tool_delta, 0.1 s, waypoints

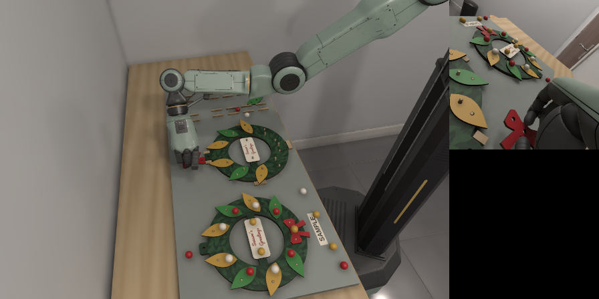R -125 718 634, 1 100 -5, 20 -5 -98, 10, tips 22 36 129, 24 76 130, 8 53 78, -14 51 69. Base. Camera 1636, -2 72 69, 100 3 0

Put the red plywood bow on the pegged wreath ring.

R502502499500500500490t500503500i500497499m500499501r500500500 B470500500
